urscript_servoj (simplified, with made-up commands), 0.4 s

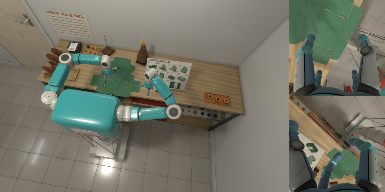R joints 15 105 15 128 -60 101 136, 275 -396 1112, 0 0 -100, 0 100 0, 126, tips 0 -98 106, 46 0 123, 0 88 115, 7 0 111. L joints 98 21 -73 87 -83 90 -27, 403 -34 1015, 0 0 -100, -40 -92 1, 126, tips 0 73 123, 73 0 123, 0 -73 123, -73 0 123. Torso joints 443. Base. Camera -317 -394 2176, 44 2 -90, 14 -99 5
right: servoj([0.2599, 1.8394, 0.2535, 2.2339, -1.0489, 1.7624, 2.3679])
right: rq_move(0)
right: set_thumb([0.000, -0.098, 0.106])
right: set_index([0.046, 0.000, 0.123])
right: set_middle([0.000, 0.088, 0.115])
right: set_ring([0.007, 0.000, 0.111])
left: servoj([1.7123, 0.3638, -1.2718, 1.5266, -1.4404, 1.5762, -0.4758])
left: rq_move(0)
left: set_thumb([0.000, 0.073, 0.123])
left: set_index([0.073, 0.000, 0.123])
left: set_middle([0.000, -0.073, 0.123])
left: set_ring([-0.073, 0.000, 0.123])
set_torso([0.443])
set_base([0.000, 0.000, 0.0000])

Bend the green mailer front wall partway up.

right: servoj([0.2593, 1.8377, 0.2543, 2.2336, -1.0501, 1.7641, 2.3679])
right: set_thumb([0.000, -0.098, 0.105])
right: set_index([0.046, 0.000, 0.124])
right: set_middle([0.000, 0.087, 0.114])
left: servoj([1.5425, 0.3537, -1.3812, 1.4199, -1.5832, 1.4468, -0.9377])
set_base([0.000, 0.000, -0.0001])
